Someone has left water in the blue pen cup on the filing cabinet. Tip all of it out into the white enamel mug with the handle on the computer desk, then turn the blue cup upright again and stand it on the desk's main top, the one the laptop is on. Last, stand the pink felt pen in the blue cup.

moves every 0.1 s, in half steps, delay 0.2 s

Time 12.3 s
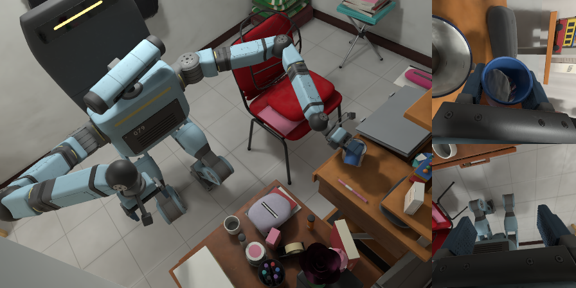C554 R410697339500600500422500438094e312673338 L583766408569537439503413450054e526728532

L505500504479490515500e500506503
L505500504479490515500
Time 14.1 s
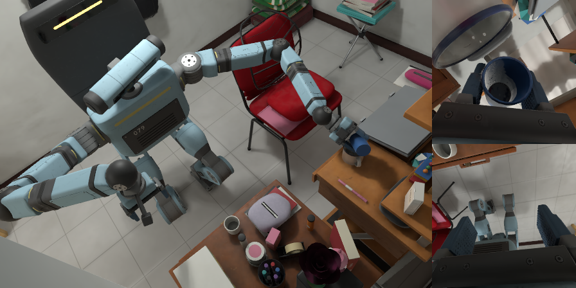C554 R410697339500600500422500438094e312672337 L588765416571534438564431534054e524738539

L501500502495498503500
hold
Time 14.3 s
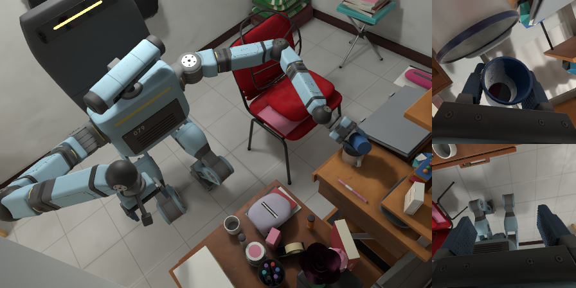C554 R410697339500600500422500438094e312673337 L588765417571534438566437541054e524739540

L500500500500500500500
hold
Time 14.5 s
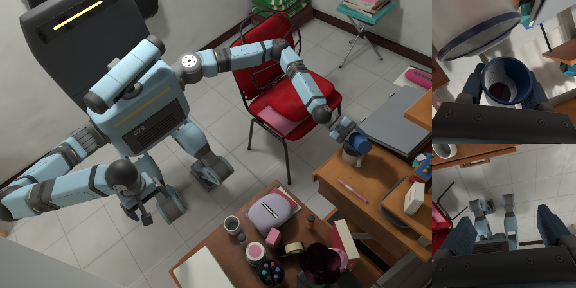C554 R410697339500600500422500438094e312673337 L588765417570534438567440543054e524739540

hold
L500498497508502497500
